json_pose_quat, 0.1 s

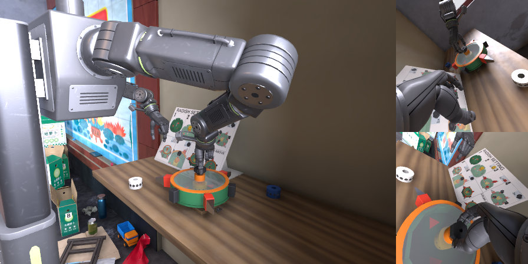R 355 -189 118, -1 0 -100, 72 69 -1, 32, tips 10 17 104, 21 61 105, 6 62 105, -8 36 47, -18 35 43. L 401 97 161, 0 -1 -100, -16 99 -1, 33, tips 13 -8 104, 13 -70 105, 5 -36 62, -8 -34 55, -18 -33 50. Base. Camera -192 -699 407, 71 67 -21, 69 -72 2
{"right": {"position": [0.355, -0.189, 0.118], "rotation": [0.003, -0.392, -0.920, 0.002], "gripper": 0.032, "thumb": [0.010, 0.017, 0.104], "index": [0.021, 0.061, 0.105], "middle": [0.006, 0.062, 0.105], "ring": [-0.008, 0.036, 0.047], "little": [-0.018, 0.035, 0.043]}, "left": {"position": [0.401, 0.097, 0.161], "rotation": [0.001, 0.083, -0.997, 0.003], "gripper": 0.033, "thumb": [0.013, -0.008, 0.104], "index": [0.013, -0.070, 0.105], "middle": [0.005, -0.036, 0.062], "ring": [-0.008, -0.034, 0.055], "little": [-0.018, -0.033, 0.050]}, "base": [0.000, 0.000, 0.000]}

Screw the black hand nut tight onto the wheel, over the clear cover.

{"right": {"position": [0.356, -0.190, 0.118], "rotation": [-0.001, -0.475, -0.880, -0.002], "gripper": 0.018, "thumb": [0.023, 0.047, 0.093], "index": [0.018, 0.044, 0.100], "middle": [0.005, 0.046, 0.100], "ring": [-0.009, 0.035, 0.047]}, "left": {"middle": [0.005, -0.036, 0.061], "little": [-0.018, -0.033, 0.049]}}
